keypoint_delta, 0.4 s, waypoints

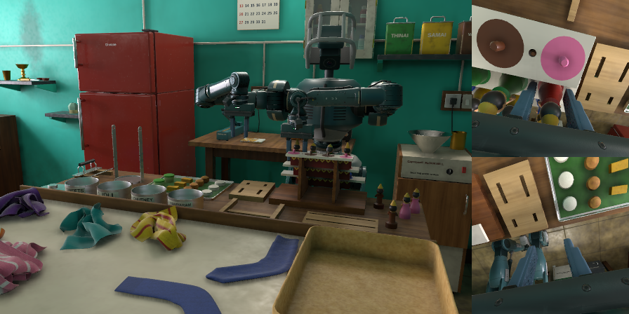R 15 264 1567, 0 100 0, -94 0 35, 42. L 219 321 1411, 1 100 0, -94 1 34, 42. Base. Camera 475, 0 22 98, 100 -1 0

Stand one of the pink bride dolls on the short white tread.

R500500500 L507421497496500502505500499
